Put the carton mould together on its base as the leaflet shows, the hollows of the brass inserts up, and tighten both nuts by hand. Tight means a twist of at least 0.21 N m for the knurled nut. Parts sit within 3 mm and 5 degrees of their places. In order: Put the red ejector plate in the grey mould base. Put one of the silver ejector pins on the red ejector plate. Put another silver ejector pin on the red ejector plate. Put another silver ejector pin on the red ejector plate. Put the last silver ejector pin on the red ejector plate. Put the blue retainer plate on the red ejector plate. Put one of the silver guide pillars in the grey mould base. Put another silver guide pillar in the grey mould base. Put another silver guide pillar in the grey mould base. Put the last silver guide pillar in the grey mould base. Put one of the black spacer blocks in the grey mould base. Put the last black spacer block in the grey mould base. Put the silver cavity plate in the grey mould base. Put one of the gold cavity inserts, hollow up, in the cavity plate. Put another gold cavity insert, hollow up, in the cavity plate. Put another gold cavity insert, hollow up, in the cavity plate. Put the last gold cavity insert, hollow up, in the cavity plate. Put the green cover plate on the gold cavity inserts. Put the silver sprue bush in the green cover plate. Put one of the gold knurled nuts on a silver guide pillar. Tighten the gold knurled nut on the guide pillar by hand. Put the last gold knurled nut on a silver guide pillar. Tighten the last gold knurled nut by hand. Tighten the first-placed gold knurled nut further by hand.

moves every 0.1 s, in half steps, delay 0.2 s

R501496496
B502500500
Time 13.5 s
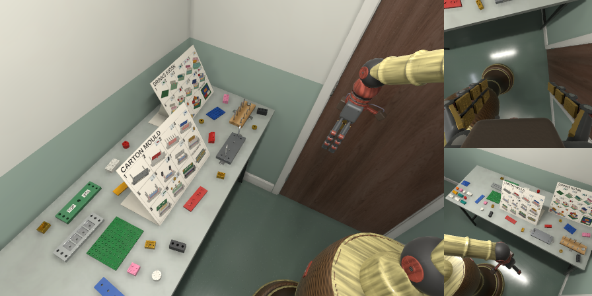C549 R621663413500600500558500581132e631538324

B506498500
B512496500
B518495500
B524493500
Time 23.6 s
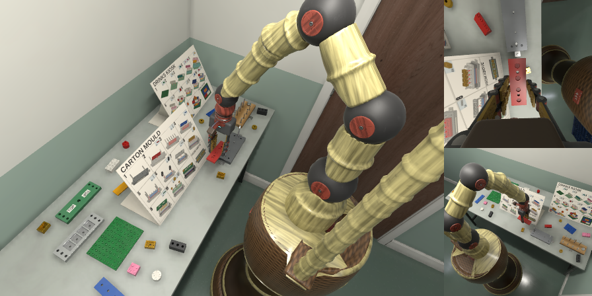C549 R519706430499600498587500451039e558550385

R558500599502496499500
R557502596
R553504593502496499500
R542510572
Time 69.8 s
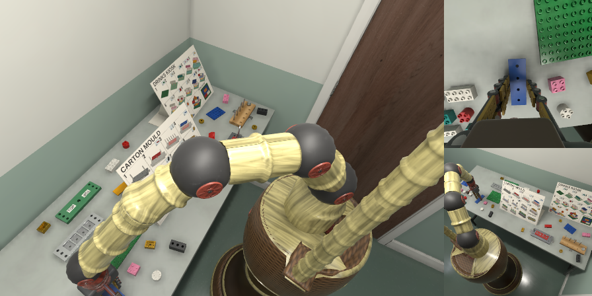C549 R435742300500600500556500583040e502594321

hold
hold
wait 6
R504472499
R505444503
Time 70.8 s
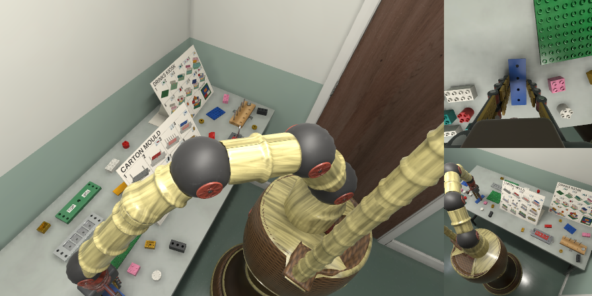C549 R435742300500600500556500583039e502594321

R511414515500504502500
R523402530500508500500
R533404549500514500500
R541418566500520498500
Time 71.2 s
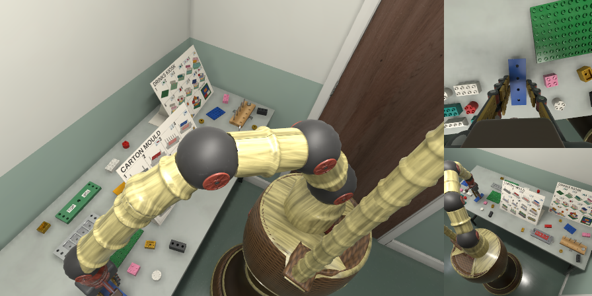C549 R436730302499600500557500582039e508582324

R551436578500524498500
R555448586500524498500
R558458590500524498500
R560462591500524498500
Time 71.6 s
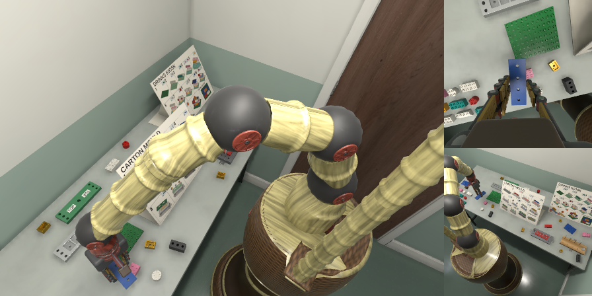C549 R444715314499600500567501574039e516570331

R561470593501524496500
R561476595502522499500
R561480595502522499500
R563482596502524499500
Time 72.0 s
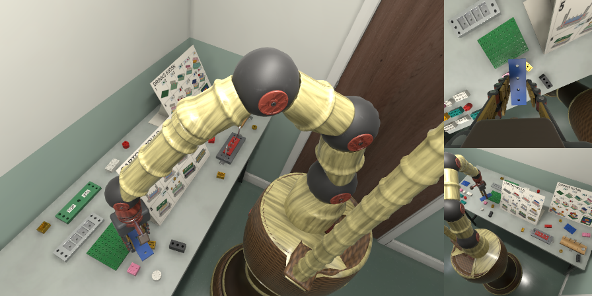C549 R456708333500600499579501561039e526560342

R563484596502524499500
R563488596502524499500
R563490596502524499500
R563492596500524498500
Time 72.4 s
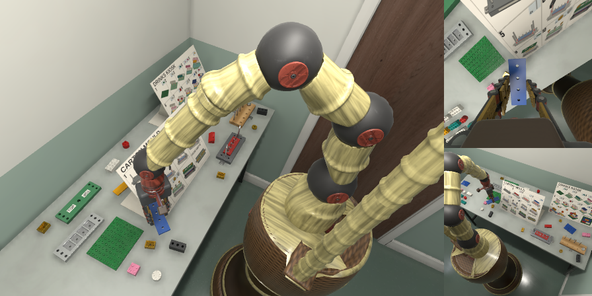C549 R468705353499600499588501547039e536554351

R562494598502522499500
R562496598502522499500
R563496596502524499500
R565496596502524499500
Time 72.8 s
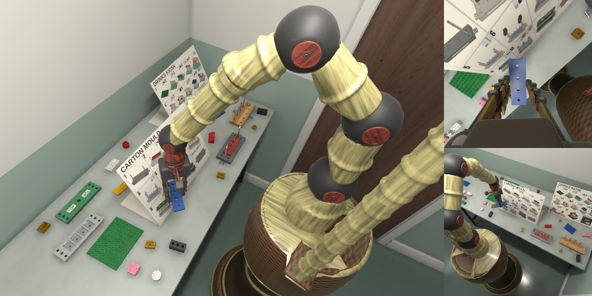C549 R483703376500600499596501529039e545550362

R562498598502524499500
R562500598502524499500
R562500598502524499500
R563500596502524499500
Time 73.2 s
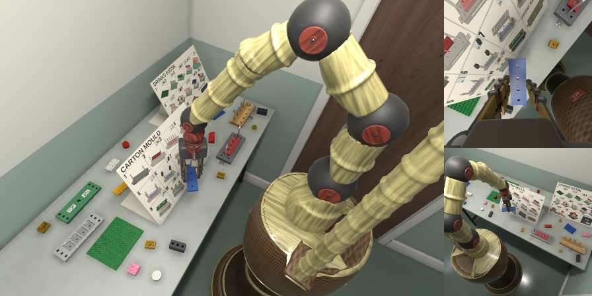C549 R494703394500600499599500514039e550549369

R563500596502522499500
R562502598502522499500
R562504598502524499500
R562506598502524499500
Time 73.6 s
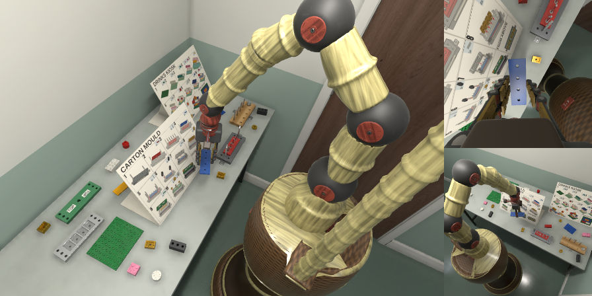C549 R507704415500600499600500496039e555549378

R562508598502524499500
R563510596502524499500
R563512596502524499500
R563516596503524497500
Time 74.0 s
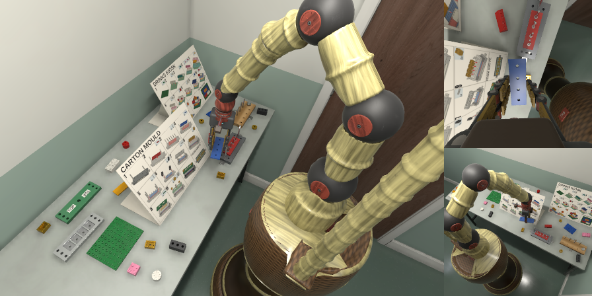C549 R520706435500600499598500479039e559551388

R560524593503524497500
R557534586502522499500
R543546566502514499500
R529556542502508499500
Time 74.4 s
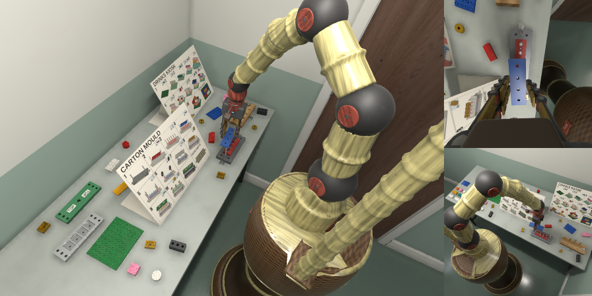C549 R532710455500600499592499462039e562556401

R514554518
R503542503
R500522498
R501506496502500500500
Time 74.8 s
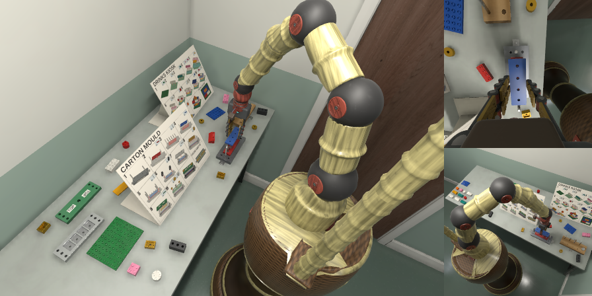C549 R539721466501600499589499455039e562565412

hold
hold
hold
hold
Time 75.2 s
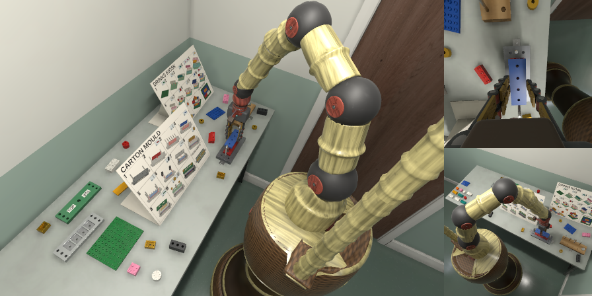C549 R539724466501600500589499455039e562567414

R499496496
hold
R499496496
hold
hold
